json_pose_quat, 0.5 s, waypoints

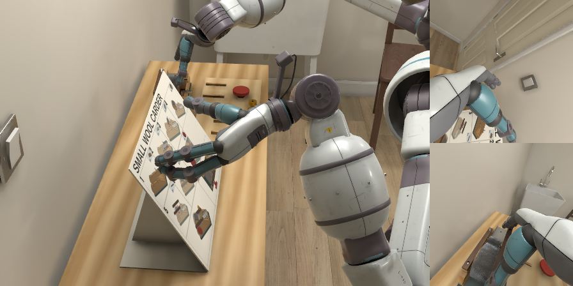R 857 73 134, 32 15 -94, 53 -85 4, 119, tips 22 -25 146, 30 131 153, 5 143 151. L 470 671 353, 98 13 -15, 18 -92 36, 119, tips 21 13 152, 30 -130 154, 6 -130 154. Base. Camera -31 1420 923, 41 -73 -55, -87 -50 0
{"right": {"position": [0.857, 0.073, 0.134], "rotation": [0.028, -0.945, -0.273, -0.177], "gripper": 0.119, "thumb": [0.022, -0.025, 0.146], "index": [0.030, 0.131, 0.153], "middle": [0.005, 0.143, 0.151]}, "left": {"position": [0.470, 0.671, 0.353], "rotation": [0.076, 0.735, 0.190, 0.646], "gripper": 0.119, "thumb": [0.021, 0.013, 0.152], "index": [0.030, -0.130, 0.154], "middle": [0.006, -0.130, 0.154]}, "base": [0.000, 0.000, 0.000]}

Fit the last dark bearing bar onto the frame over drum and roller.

{"right": {"position": [0.855, 0.072, 0.117], "rotation": [0.030, -0.942, -0.268, -0.199], "thumb": [0.021, -0.022, 0.147], "middle": [0.007, 0.132, 0.153]}}
